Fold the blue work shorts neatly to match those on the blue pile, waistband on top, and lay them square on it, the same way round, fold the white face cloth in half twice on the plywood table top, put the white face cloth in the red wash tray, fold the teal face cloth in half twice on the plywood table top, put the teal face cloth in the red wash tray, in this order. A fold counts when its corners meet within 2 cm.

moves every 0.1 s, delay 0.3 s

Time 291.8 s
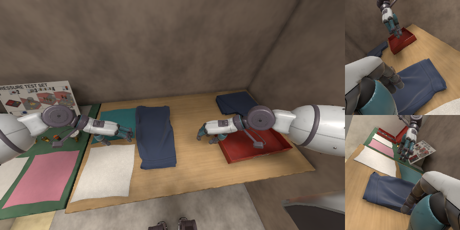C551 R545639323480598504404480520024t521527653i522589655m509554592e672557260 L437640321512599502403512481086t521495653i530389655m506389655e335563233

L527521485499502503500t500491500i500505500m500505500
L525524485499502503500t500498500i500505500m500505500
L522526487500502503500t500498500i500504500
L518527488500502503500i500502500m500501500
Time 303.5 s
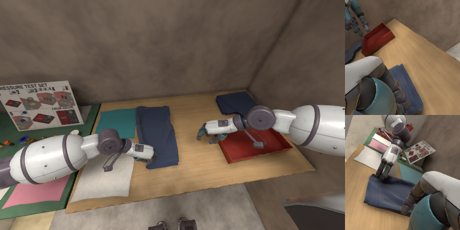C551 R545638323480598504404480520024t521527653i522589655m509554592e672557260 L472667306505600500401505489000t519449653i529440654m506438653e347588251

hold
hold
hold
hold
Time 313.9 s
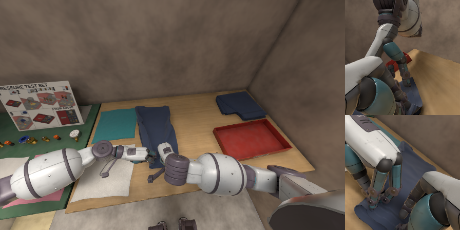C551 R493668310499600504471496596004t521541653i524576654m509554593e615637275 L475671307547588506412547490000t517444652i530441654m506436655e346596237

R500504500
R500503500
R500503500i500501500
R500503500t500504499i500498499m500500499
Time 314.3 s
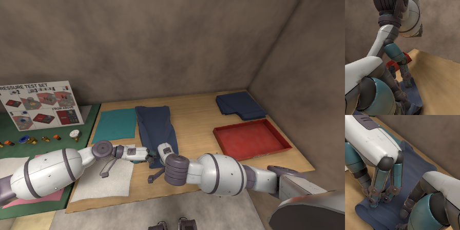C551 R493669310499600504471496596004t521541653i524576654m509554593e615637275 L475671307547588506412547490000t517444652i530441654m506436655e346596237

R501503500t501508498i501494498m500500496
R500503500t501511497i501490497
R500504500t501511496i501489497m500500496
R500503500t501507498i501493498m500500496
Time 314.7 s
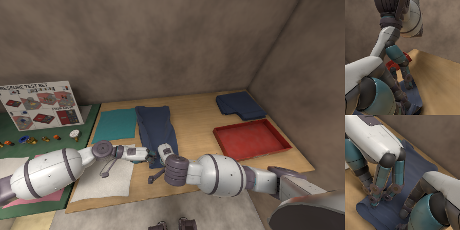C551 R493671310499600504471496596003t521542653i524576654m509554593e615637274 L475671307547588506412547490000t517444652i530441654m506436655e346596237

R500503500t500503500i500498500m500500496
R500500500t500499501i500500501m500500496 L500500500
R500499500t500500501m500500496
Rt500501500i500497500m500500496
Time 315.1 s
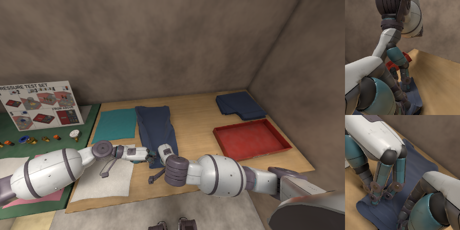C551 R493672310499600504471496596000t522552650i525567652m509554588e616637273 L475671307547588506412547490000t517444652i530441654m506436655e346596237

Rt500503499m500500496
Ri501496499
Rt501504499m500501497
Rt500501500i500499499
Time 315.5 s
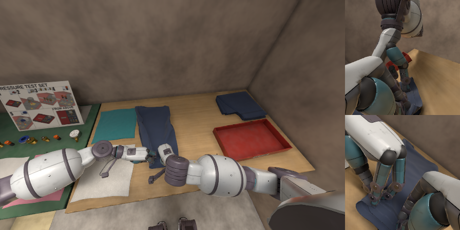C551 R493672310499600504471496596000t522551651i525568653m509555583e615637273 L475671307547588506412547490000t517444652i530441654m506436655e346596237

Rt500498501i499502500m500501500
R501501500500499500500t500497501i499502501m500500503
R503501500500498500500t500497501i500502501m500499505
R504500500500497500500t500497501i500502501m500499505
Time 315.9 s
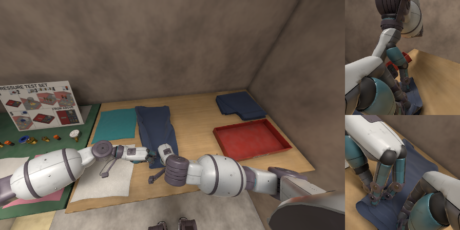C551 R493672310499600504471496596000t522551651i525568653m509555579e615637273 L475671307547588506412547490000t517444652i530441654m506436655e346596237

R505500501500497500500t500497501m500499505
R505501501500497500500t500497501m500500504
R505501501500496500500m500500504
R506501501500496500500m500500503
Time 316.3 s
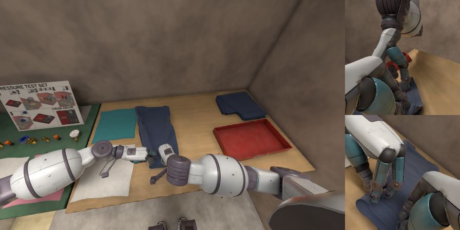C551 R494672310499600504468496595000t522550652i525570654m509554584e617636274 L475671307547588506412547490000t517444652i530441654m506436655e346596237

R506501501500496500500m500500503
R506501501500497500500i499501500
R505501501500496500500
R506501501499496500500
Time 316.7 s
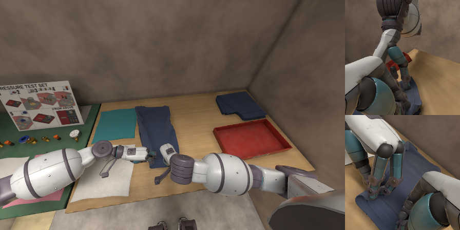C551 R496672310499600504463496593000t523549652i525571655m509554589e621634274 L475671307547588506412547490000t517444652i530441654m506436655e346596237

R506501501499496500500t498497501m500500501
R506501501500497500500
R506501500500497500500
R506501500500496500500
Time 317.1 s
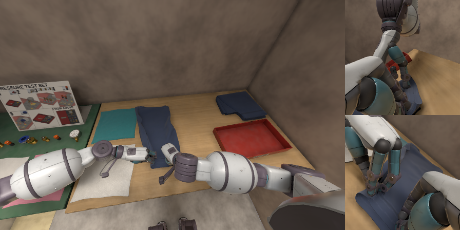C551 R499672310499600503458497591000t523549652i524571655m509554590e625631274 L475671307547588506412547490000t517444652i529441654m506436655e346596237

R506501501500496500500
R505501501500496500500
R505501501500496500500
R505501500500497500500
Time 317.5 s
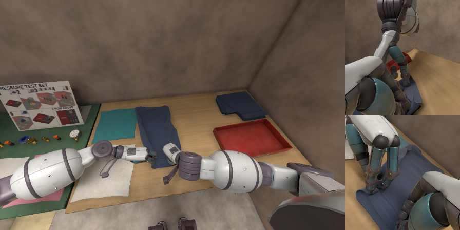C551 R501672311498600503453496588000t523548653i524572655m509554591e629627274 L475671307547588506412547490000t517444652i529441654m506436655e346596237

R504501500500498500500
R503501500500498500500
hold
R502501501
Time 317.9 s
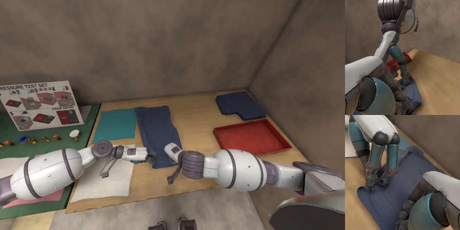C551 R502671311498600503449496586000t523548653i524572655m509554591e632624274 L475671307547588506412547490000t517444652i529441654m506436655e346596237

hold
hold
R500501500
Re501497503 Lt508475488i499519491
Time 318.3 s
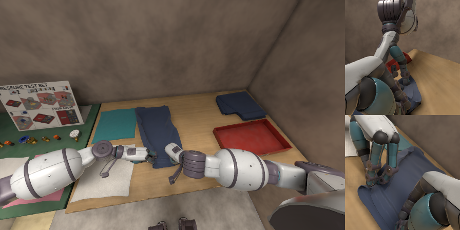C551 R503671311498600503448496585000t523548653i524572655m509554591e633623274 L475671307547588506412547490000t517444652i529441654m506436655e346596237

R501497500500499500500t498493501i499505501m500500501 L499497500500500501500t506487494i500507497m500501498
R502493500t499483501i498513500 L499494500500500503500t505515501i501481503m499478502
R503488500499498500500t499477500i497519500m500500502 L498490500499500505500t504532502i501462502m500471501
R504483500499498500500t500482500i498516500 L498487500499500507500t503537503i501466501m500468501
R506481501500496500500i499509500 L497486500499500508500t501528501i499482498m500483498
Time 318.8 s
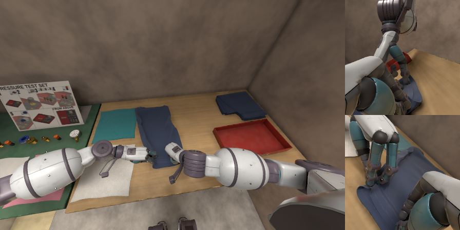C551 R503671311498600503447496585000t522544653i524575655m509554592e634622276 L475670307546589506412546490000t517444651i530439654m506435655e346596237

R508482501500494500500t500496500 L496486500499500507500i499491498m500491498
R509482501501492501500 L496486500499500506500i499494499m500497499
R510483500501491502500 L497488499499500506500
R512484501501491502500 L497488499499500506500e497488508
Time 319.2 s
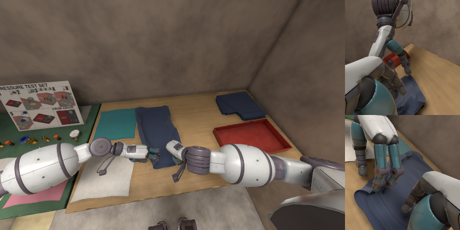C551 R505664311498600503443496582029t521524653i522592655m509554593e636619277 L474665307537593505408537489056t521481653i530406655m506402655e344590240

R512485501500491501500 L497488500499500506500e497488507
R509490502500494501500 L497489500499500505500
R504496502500497501500 L497490500499500505500
L498495499
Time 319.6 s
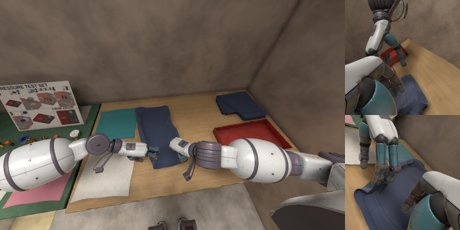C551 R510656311496600505433494574030t521523653i522593655m509554593e644609278 L472660307529596504405529489063t521484653i530400654m506400654e342584243

R500500500
L499500500500500501500
hold
hold
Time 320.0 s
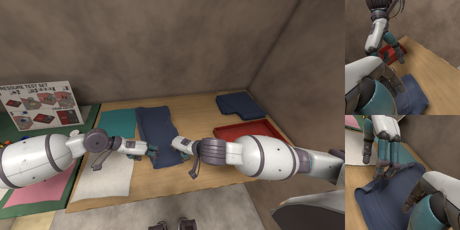C551 R511655312495600505430493571030t521523653i522593655m509554593e648604278 L470657307523597503403523489064t521484653i530400654m506400654e342581244

R504500501500498500500 L502502500t500497500i500501500m500501500
R509499502500495501500 L504503500499500502500t500493500i500505500m500505500
R515499504501492501500 L507504500499499504500i500508500m500508500
R521499506501489502500 L509504500500499505500i500505500m500505500
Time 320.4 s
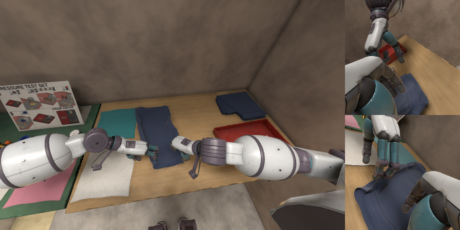C551 R511655312495600504430493571030t521523653i522593655m509554593e648604277 L470657307522597503403523489063t521484653i530400654m506400654e342581244

R525498507501487502500 L510506500499499505500t500497500i500505500m500505500
R528497508501486502500 L509506501499499505500t500497500i500504500m500504500
R530495508500486503500 L508507501499499506500t500497500
R532495509500486503500 L508507500500499506500m500501500
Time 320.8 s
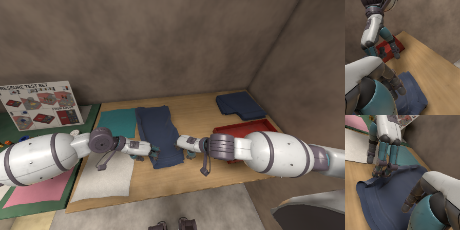C551 R519654314493600505421491561030t521523653i522593655m509554593e655595275 L473659307517599502402517488050t522477653i530407654m506407654e343583248

R533494509501486503500 L508507500500499506500t501489498i500507499m500504499
R533493510501487503500 L507507500500499504500t500499500i500501500m500501500
R534491510500489503500 L505508501500499502500t500494499i500504499m500503499
R535490511500490503500 L504509500500499501500t499504501i500497501m500498501
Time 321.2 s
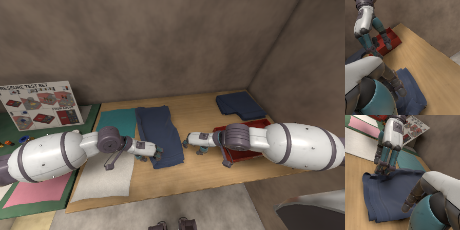C551 R531652317489599505410488543030t521523653i522593655m509554593e665576269 L476662307509600501401509486043t522474653i530411654m506410654e347587253

R536487511500491503500 L504510500500499501500
R536486511500491503500 L503510500500499500500
R535485511500491503500 L503509500500498500500e502503502
R533485510499492502500 L502508500
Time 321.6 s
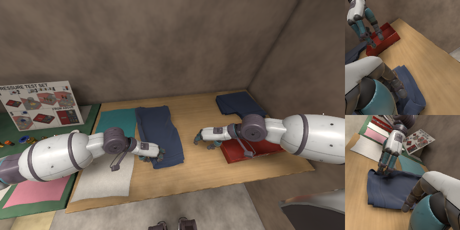C551 R546648322484599505405483528030t521523653i522593655m509554593e671562262 L478665307505600501401505484038t522471653i530413654m506412654e349591256

R526487508499493502500 L502506501
R519490506500495501500 L501505500
R511495503 L500503500
R504499501500499500500
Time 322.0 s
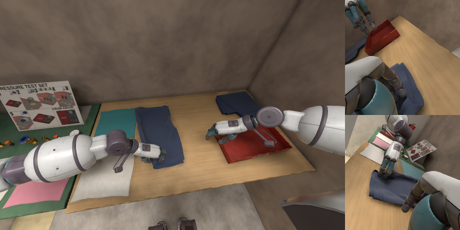C551 R560642326480598503403480516030t521523653i522593655m509554593e673552255 L479669307505600501402505482041t521473653i530411655m506410655e350592257

hold
hold
Lt500498500i500502500m500502500
Lt500494500i500506500m500505500
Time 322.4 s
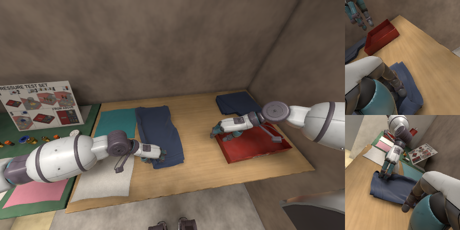C551 R564640327479598503403479513030t521523653i522593655m509554593e674550253 L480670307505600501402505482041t521473653i530411655m506410655e351593257

Lm500506500
Lt500495500i500506500m500506500
Lt500496500i500506500m500506500
Lt500496500i500506500m500506500
Lt500496500i500506500m500506500
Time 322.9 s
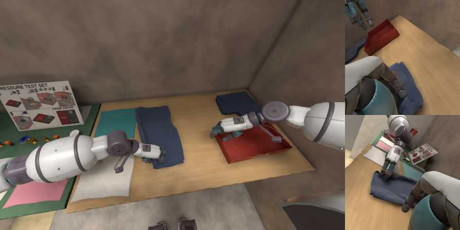C551 R564640327479598503403479513030t521523653i522593655m509554593e674550253 L480670307505600501402505482032t521468653i530416655m506415655e351593256

Lt500496500i500506500m500506500
Lt500495500i500507500m500506500
Lt500495500i500507500m500506500
Lt500495500i500507500m500506500
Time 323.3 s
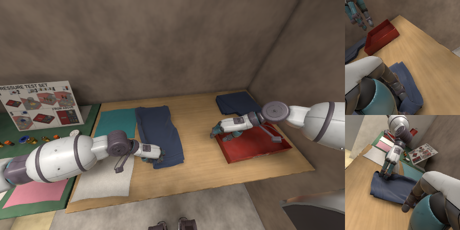C551 R564640327479598503403479513030t521523653i522593655m509554593e674550253 L479670307505600501402505482021t522464653i530423655m506422655e351593256

Lt500495499i500507499m500506499
Lt500495500i500508499m500506499
Lt500495500m500506500
Lt500495500i500505499m500505500
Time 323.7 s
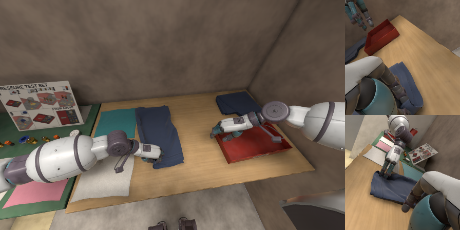C551 R564640327479598503403479513030t521523653i522593655m509554593e674550253 L480670307505600501402505482008t522458653i530431655m506429655e351593256

Lt500493500m500505500
Lt500491498i499507498m500502499
Lt502479493i499514495m501506497
Lt504468487i498522491m501510495
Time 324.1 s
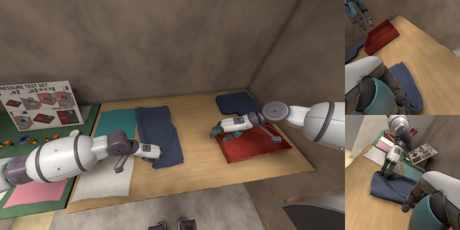C551 R564640327479598503403479513030t521523653i522593655m509554593e674550253 L480670307505600501402505482000t521456654i530436655m506436655e351593256

Lt504465485i498524489m501511494
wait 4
L502494500
L503488500
L504485500
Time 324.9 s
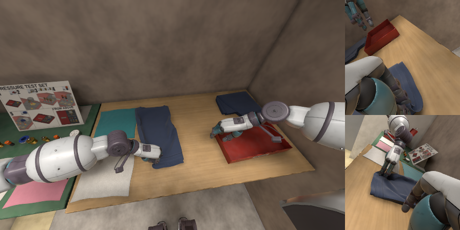C551 R564640327479598503403479513030t521523653i522593655m509554593e674550253 L480670307505600501402505482000t521454654i531436655m506439654e351593256

L504486500
L504486501
L503485501
L503485500
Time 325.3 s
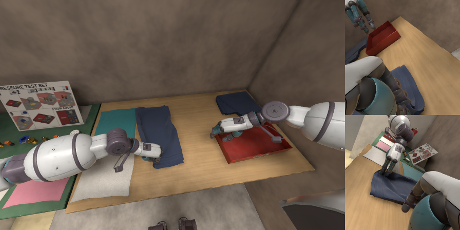C551 R564640327479598503403479513030t521523653i522593655m509554593e674550253 L481666307505600501402505482000t521454654i531436655m506439654e351592257

L503487500
L503492500
hold
hold
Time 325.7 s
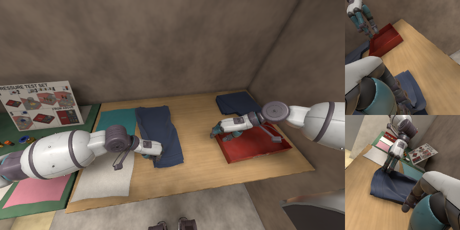C551 R564640327479598503403479513030t521523653i522593655m509554593e674550253 L482660307505600501402505482000t521454654i531436655m506439654e351591259

hold
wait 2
L502495500
L506490501
L510484502
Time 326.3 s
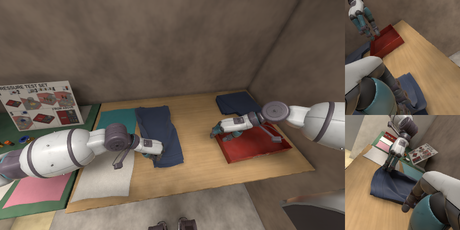C551 R564640327479598503403479513030t521523653i522593655m509554593e674550253 L483658307505600501402505482000t521454654i531436655m506439654e351591259

L513481503
L517479504
L520478504
L522478505
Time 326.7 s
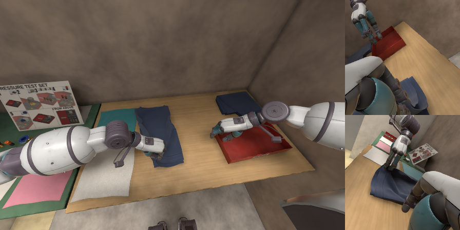C551 R564640327480598503403479513030t521523653i522593655m509554593e674550253 L486653308505600501402505482000t521454654i531436655m506439654e352591262

L523479505e515501525
L525481505e517502527
L526482506e520504527
R500500500 L527485506e521506526
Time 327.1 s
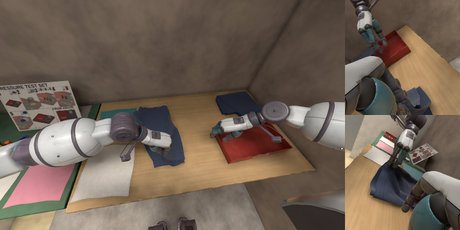C551 R564640327480598503403479513030t521523653i522593655m509554593e674550253 L494644310505600501402505483000t521454654i531436655m506439654e357592270

L528486506500499499500e523505526
L529488506
L528490507
L527491507
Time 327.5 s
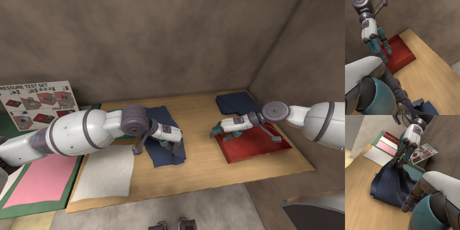C551 R564640327480598503403479513030t521523653i522593655m509554593e674550253 L505636312505600501402505482000t521454654i531436655m506439654e365593281

L524494506
L519496504
L514497503
L508498502
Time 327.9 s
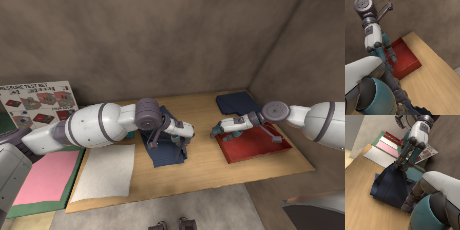C551 R564640327480598503403479513030t521523653i522593655m509554593e674550252 L517632315505600501402505482000t521454654i531436655m506439654e375596292

hold
hold
hold
hold
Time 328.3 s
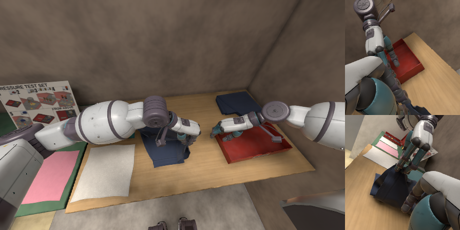C551 R564640327480598503403479513030t521523653i522593655m509554593e674550252 L522631316505600501402505482000t521454654i531436655m506439654e382597297

hold
hold
hold
hold
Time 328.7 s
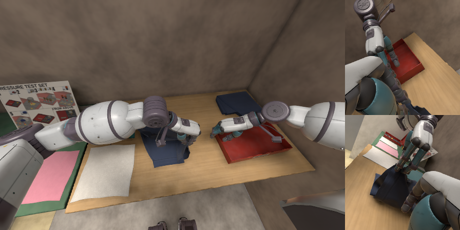C551 R564640327479598503403479513030t521523653i522593655m509554593e674550253 L522631316506600501402506482000t521454654i531436655m506439654e382597297

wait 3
L496501499
L491503498
L486505497
L482506496
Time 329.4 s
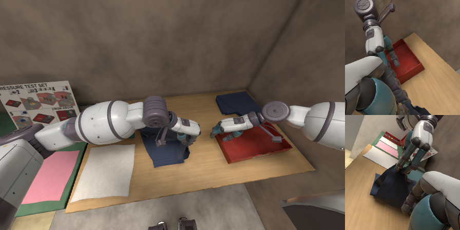C551 R564640327479598503403479513030t521523653i522593655m509554593e674550252 L522631316506600501402506482000t521454654i531436655m506439654e381597296

L479508495
L477510495
L478511495
L479511495
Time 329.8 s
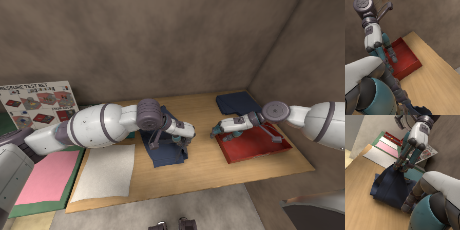C551 R564640327479598503403479513030t521523653i522593655m509554593e674550252 L516634315506600501402506482000t521454654i531436655m506439654e376597292

L478513495500500499500
L478514495500500498500
L478515495500500497500e478494473
L479516495501500496500e479493472
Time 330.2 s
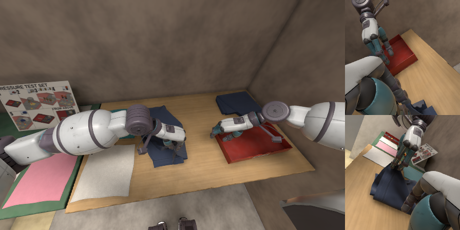C551 R564640327479598503403479513030t521523653i522593655m509554593e674550252 L506638313506600501402506482000t521454654i531436655m506439654e368596283

L480517495501500495500
L481518495501500495500
L482518495501500495500
L483519495501500495500
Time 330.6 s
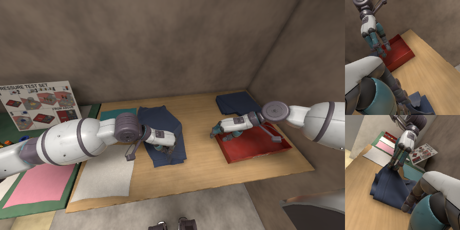C551 R564640327479598503403479513030t521523653i522593655m509554593e674550253 L497645311511599502402512482000t521454654i531436655m506439654e359594272

L484521495501500494500
L484522495501500494500
L485522495501501493500
L487523496501501493500
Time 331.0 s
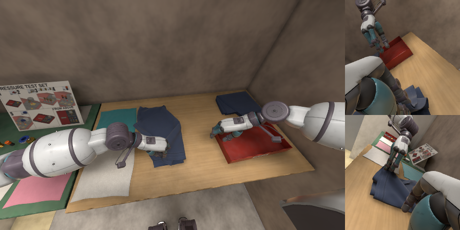C551 R564640327479598503403479513030t521523653i522593655m509554593e674550253 L490653309519598504404519482000t521453654i531436655m506439654e352592260

L490522498501500494500
L493520498501499495500
L495516499501499497500
L497512499501500498500
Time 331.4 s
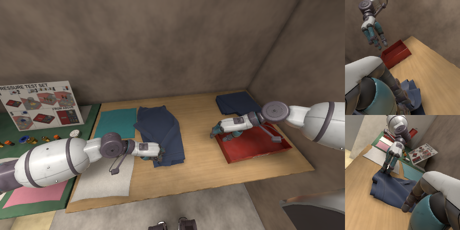C551 R564640327479598503403479513030t521523653i522593655m509554593e674550253 L485662307529596505406529483000t521453654i531436655m506439654e348591251

L499506499
hold
hold
hold
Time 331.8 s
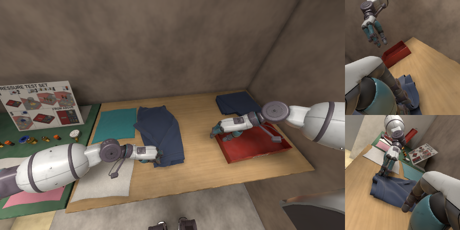C551 R564640327479598503403479513030t521523653i522593655m509554593e674550253 L483668307533594506407534483000t521453654i531436655m506439654e347593247

Rt500501500i500499500 L500499500
R501498502t500498500i500502500 L500495501500500499500e498495502
R501496504500501501500t500495500i499506500 L500489503
R501494506500502501500 L500483505500499498500
R502492507500503502500i500503500 L500478506500499498500
R502490508500503502500 L500474506500499497500
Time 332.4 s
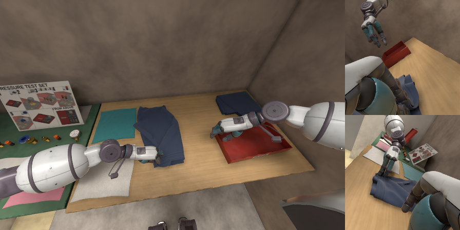C551 R564640327479598503403479513030t521523653i522593655m509554593e674550253 L483668307534594506408534483000t521453654i531436655m506439654e347592247

R502489509500503502500 L500471507501499497500
R502490509500503502500 L499471508501498497500
R502489510501503502500 L500470509501498497500
R501489510501502502500 L500471509500499497500
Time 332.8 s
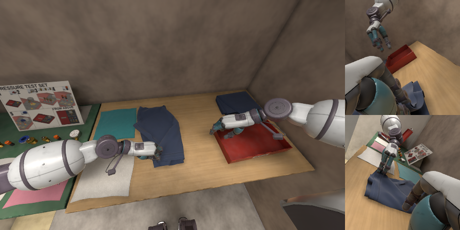C551 R564636330477597504404477516037t521518653i521598655m509554593e674549252 L483659309536593507409537482000t521453654i531436655m506439654e345589247

R501489510501502502500 L500471509500499497500
R501489510500503502500 L500471509501499497500e496489502
R501488509500503502500 L500470509501498497500e496488502
R500488509501503502500 L499471509500498497500e497490501
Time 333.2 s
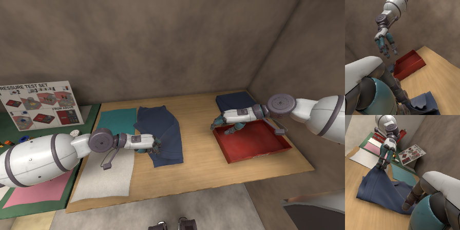C551 R565632335475597505405474520037t521518653i521598655m509554593e674548252 L483646313540591509411541480000t521453654i531436655m506439654e344585247

R499489509501503502500 L499471509501499497500e498492501
R499489509501503503500 L500471510501499497500e498492502
R499488509501503503500 L500472511501499497500
R500488510501504502500 L499472511501499497500
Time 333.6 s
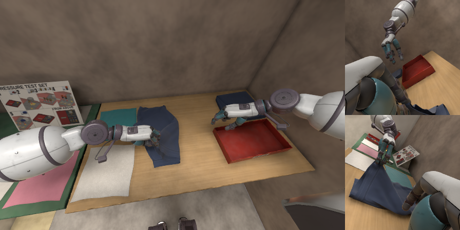C551 R565627339472596507407471523037t521518653i521598655m509554593e675547251 L483633317543590510413544478000t521453654i531436655m506439654e342580247

R499489509501504502500 L499472511500499497500
R498488509501503503500 L499472512500499498500
R497487509501503503500 L499472513501499498500
R497487509502504502500 L499472513501499497500
